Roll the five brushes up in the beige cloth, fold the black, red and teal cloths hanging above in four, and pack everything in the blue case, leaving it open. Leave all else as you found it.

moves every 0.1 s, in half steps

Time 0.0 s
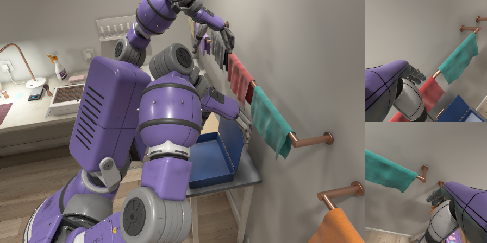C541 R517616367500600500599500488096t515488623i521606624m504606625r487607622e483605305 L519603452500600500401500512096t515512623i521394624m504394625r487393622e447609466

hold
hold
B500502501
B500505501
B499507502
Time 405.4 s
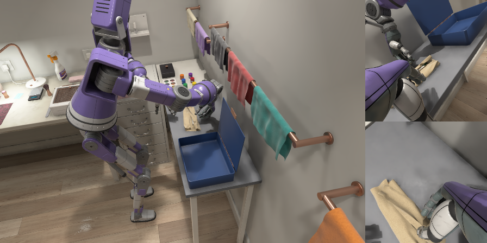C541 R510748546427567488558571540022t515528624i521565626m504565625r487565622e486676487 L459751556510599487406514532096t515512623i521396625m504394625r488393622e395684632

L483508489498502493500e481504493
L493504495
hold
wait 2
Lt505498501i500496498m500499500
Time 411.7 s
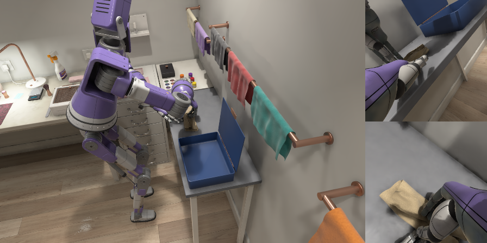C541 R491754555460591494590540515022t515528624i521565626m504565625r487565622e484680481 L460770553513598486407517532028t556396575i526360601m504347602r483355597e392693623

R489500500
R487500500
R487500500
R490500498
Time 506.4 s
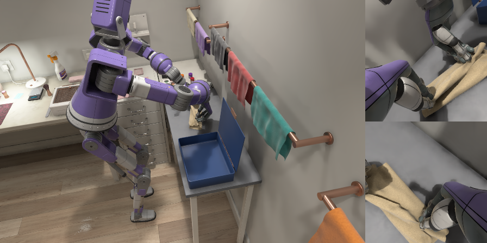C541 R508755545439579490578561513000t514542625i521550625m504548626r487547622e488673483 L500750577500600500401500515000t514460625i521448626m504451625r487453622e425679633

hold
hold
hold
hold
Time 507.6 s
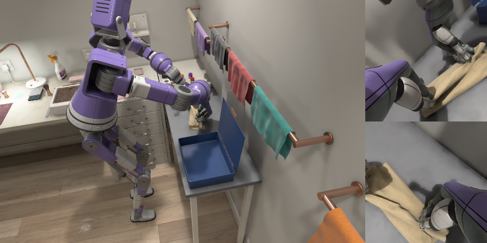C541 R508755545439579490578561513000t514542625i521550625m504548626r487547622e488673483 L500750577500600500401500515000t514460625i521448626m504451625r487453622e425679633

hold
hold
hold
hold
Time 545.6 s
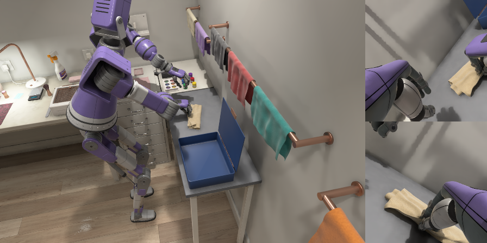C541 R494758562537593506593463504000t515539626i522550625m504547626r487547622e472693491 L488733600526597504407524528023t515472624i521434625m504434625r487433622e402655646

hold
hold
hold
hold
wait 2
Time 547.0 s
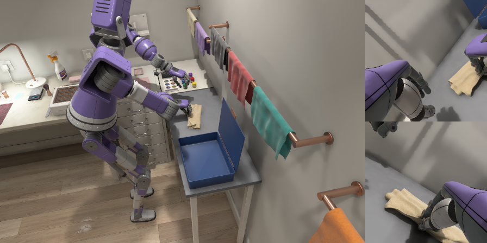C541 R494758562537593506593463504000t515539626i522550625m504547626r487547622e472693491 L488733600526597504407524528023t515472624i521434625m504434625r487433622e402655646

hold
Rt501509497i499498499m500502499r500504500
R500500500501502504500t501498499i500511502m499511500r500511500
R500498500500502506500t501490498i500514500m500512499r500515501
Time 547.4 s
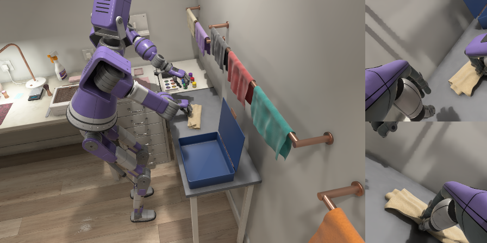C541 R494758562536593506593464504000t514538626i521551626m504551625r487552622e472693491 L488733600526597504407524528023t515472624i521434625m504434625r487433622e402655646

R500498500500502506500t501489498i500516500m500515500r500510500
R500498500500502506500i500513498m500509500r500509500
R497498501501504504500t500496500i500506499
R494498500501504504500t500499500i500501500r500503500
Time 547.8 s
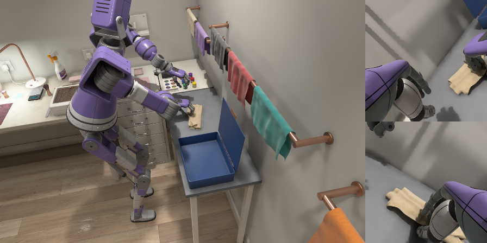C541 R494757562532595505595468503023t515528624i521567625m504565625r487564622e472693491 L488733600526597504407524528023t515472624i521434625m504434625r487433622e402655646

R489500500i500498500
R487502500499500502500
R483500500
R483498500
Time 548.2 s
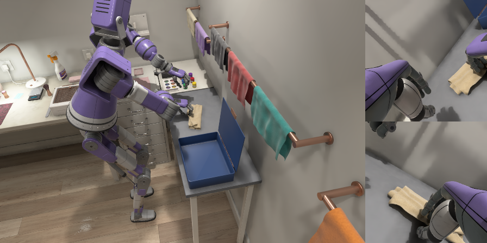C541 R492758562531595505595469501023t515528624i521566625m504565625r487566622e471694491 L488733600526597504407524528023t515472624i521434625m504434625r487433622e402655646

R485490499
R491482497
R498476493501500504500
R505474491499498508500
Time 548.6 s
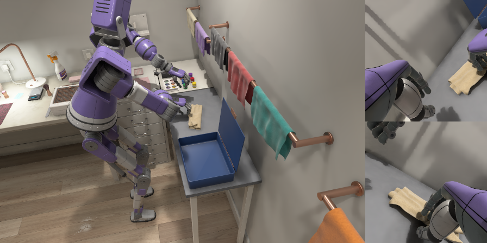C541 R489755561530595505595469501023t515528624i521566625m504565625r487566622e472693489 L488733600526597504407524528023t515472624i521434625m504434625r487433622e402655646

R517476489496496516500e529476479
R524478487496494524500
R531480486494494530500
R533482484495494532500
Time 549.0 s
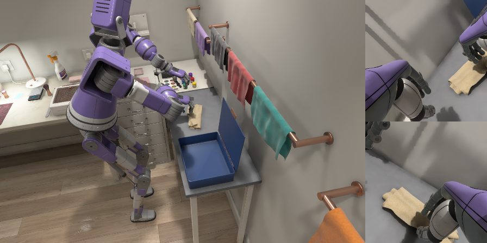C541 R493750558515599503599485505023t515528624i521566625m504565625r487566622e478688484 L488733600526597504407524528023t515472624i521434625m504434625r487433622e402655646

R538480484495492532500
R536482483495492532500
R536482483494492534500e528464476
R536484483494492534500e526464482
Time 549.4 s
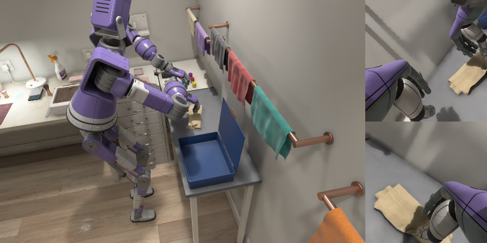C541 R498747555495600500599505510023t515528624i521566625m504565625r487566622e483682478 L488733600526597504407524528023t515472624i521434625m504434625r487433622e402655646

R535482485495494530500
R530484487496494528500
R523488489496494522500
R515492493497496514500
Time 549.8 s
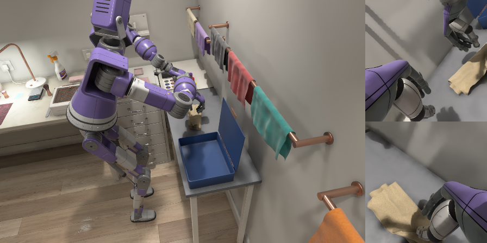C541 R504743552472596496595528515023t515528624i521566625m504565625r487566622e487677476 L488733600526597504407524528023t515472624i521434625m504434625r487433622e402655646

R508496496500498506500
hold
hold
hold
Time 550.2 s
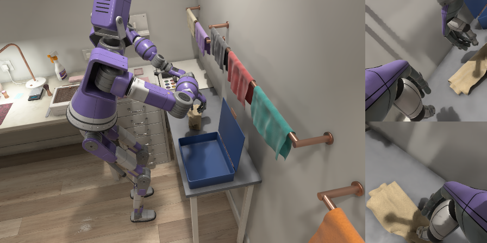C541 R505743551470595495594531516023t515528624i521566625m504565625r487566622e487676475 L488733600526597504407524528023t515472624i521434625m504434625r487433622e402655646

R499504497501498498500
R498508495501494496500
R496514488503490492500
R493520483506484489500
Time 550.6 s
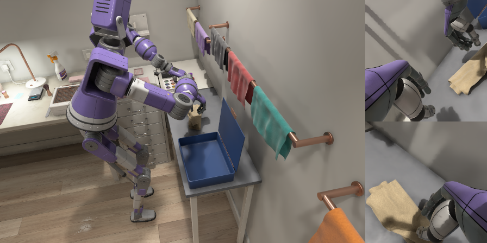C541 R505745550473596495594527521023t515528624i521566625m504565625r487566622e487677473 L488733600526597504407524528023t515472624i521434625m504434625r487433622e402655646

R493528478507480488500
R493530478507478488500
R492530482507480488500
R493528485506484489500
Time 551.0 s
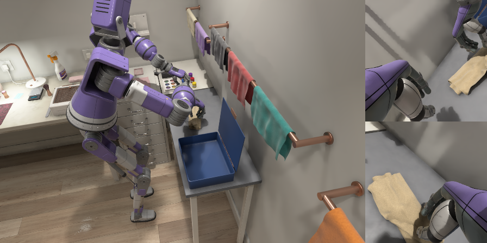C541 R504751546483598496592517536023t515528624i521566625m504565625r487566622e485679466 L488733600526597504407524528023t515472624i521434625m504434625r487433622e402655646

R493524491504490495500
R496520494503494499500e498502493
R499518497
R501514498
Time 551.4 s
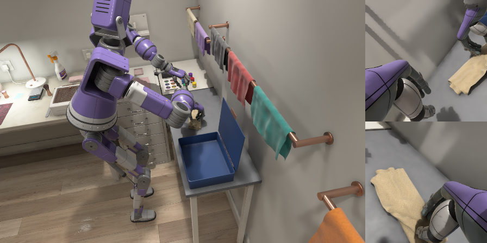C541 R503755545484599497591516539023t515528624i521566625m504565625r487566622e484680464 L488733600526597504407524528023t515472624i521434625m504434625r487433622e402655646

R498508499
R498506499
hold
hold
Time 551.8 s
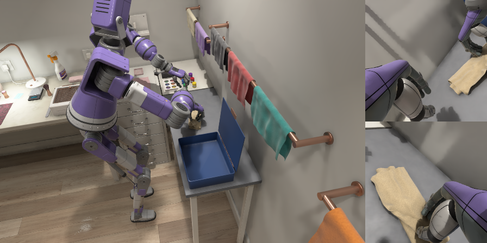C541 R503756545484599497591516539023t515528624i521566625m504565625r487566622e483681464 L488733600526597504407524528023t515472624i521434625m504434625r487433622e402655646

hold
Rt500501500i500499500m500499500r500497500
Rt500504500i500496500m500496500r500494500
Ri500496500r500494500
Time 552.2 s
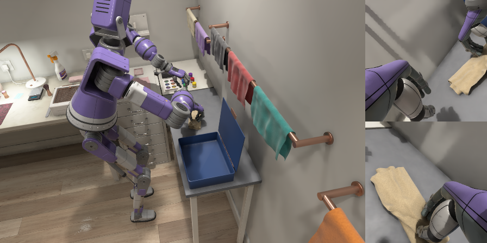C541 R503756545484599497591516539018t515530624i521563625m504563625r487561622e483681464 L488733600526597504407524528023t515472624i521434625m504434625r487433622e402655646

R500502500t500504500i500496500m500496500r500494500
Rt500503500i500495500m500496500r500494500
Rt500503500m500496500r500494500
Rt500504500i500495500m500495500r500494499
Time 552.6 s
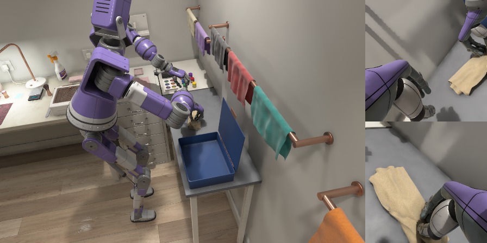C541 R503756545484599497591516539009t515534624i521558625m504558625r487554622e483681464 L488733600526597504407524528023t515472624i521434625m504434625r487433622e402655646

Ri500495500m500495500r500494499
Rt500504500i500495500m500495500r500494500
Rt500504500i500495500m500495500
Rt500504500i500495499m500495500
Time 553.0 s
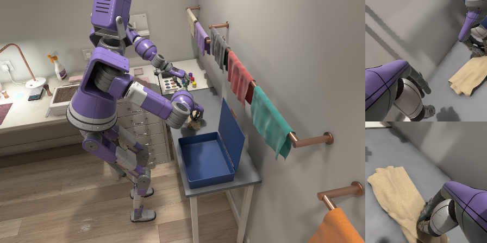C541 R503756545484599497591516539000t515539624i521552626m504551625r487547622e483681464 L488733600526597504407524528023t515472624i521434625m504434625r487433622e402655646

Rt500504500i500494499m500495500
Rt500504500m500496500
Rt500505500
Rt500507500
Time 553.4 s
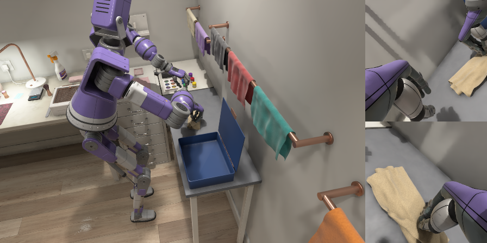C541 R503756545484599497591516539000t515540625i522550626m504548626r487547622e483681464 L488733600526597504407524528023t515472624i521434625m504434625r487433622e402655646

Rt500507499
Rt500507498i499496499m500498499
Rt501512496i499492497m501496498
hold
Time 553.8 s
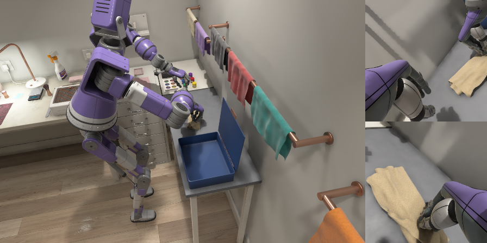C541 R503756545484599497591516539000t514542626i522549625m504547626r487547622e483681464 L488733600526597504407524528023t515472624i521434625m504434625r487433622e402655646

R498500499
hold
R496502499
R494502498
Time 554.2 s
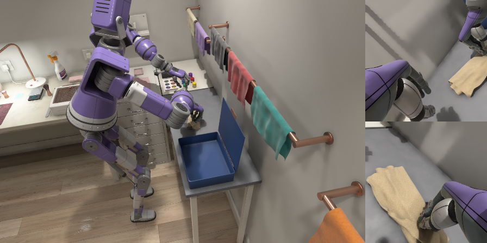C541 R502756545484599497591516539000t515542626i522549625m505547626r487547622e483681464 L488733600526597504407524528023t515472624i521434625m504434625r487433622e402655646

R494500498
R494500498
R494500498
R494500498
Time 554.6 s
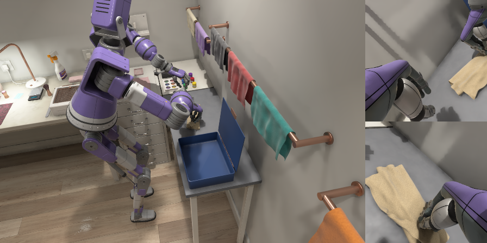C541 R501756544484599497591516539000t515542626i522549625m505547626r487547622e483682463 L488733600526597504407524528023t515472624i521434625m504434625r487433622e402655646

R496500499
R496500499
hold
hold
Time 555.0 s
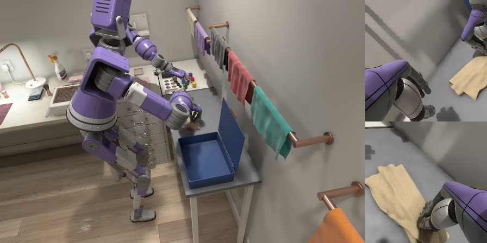C541 R501756544484599497591516539000t515542626i522549625m505547626r487547622e482682463 L488733600526597504407524528023t515472624i521434625m504434625r487433622e402655646

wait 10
R500498500
R498496499
R496492499
R496490499
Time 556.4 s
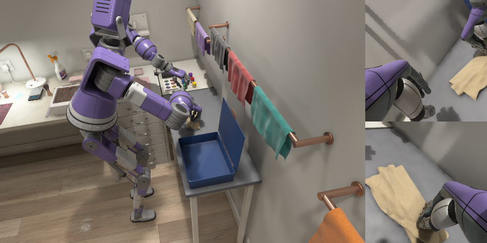C541 R500755544484599497591516539000t515542626i522549625m505547626r487547622e482682463 L488733600526597504407524528023t515472624i521434625m504434625r487433622e402655646

R496490499
R496492499
R496492499
R496494501t500503499i499499500m499501500r500502500
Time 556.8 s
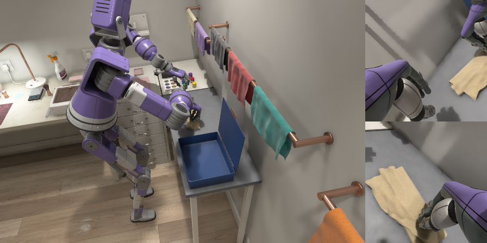C541 R499753544484599497591516539000t515542626i522549625m505547626r487547622e483681462 L488733600526597504407524528023t515472624i521434625m504434625r487433622e402655646

Rt500502499i499501500m499503500r500504500
hold
hold
Rt501503499i500501500
hold
Rt501504499i500501500
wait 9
Rt501503498i500502500
